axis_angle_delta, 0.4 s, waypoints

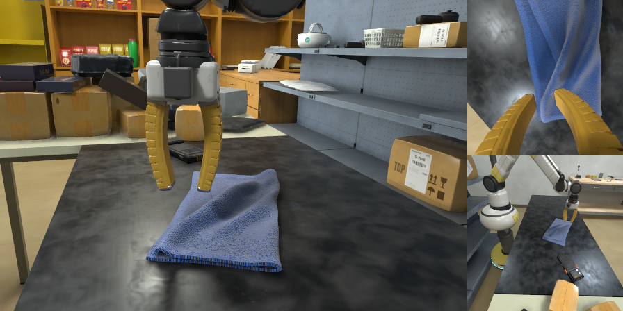R 628 -140 68, 0 1 -100, -94 34 0, 34. Camera 702 319 248, -28 -92 -28, -96 29 2

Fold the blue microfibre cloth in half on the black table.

position: -6.6 -15.1 -0.1; rotation: -0.25 0.26 -0.93 1.0; gripper: 3.4
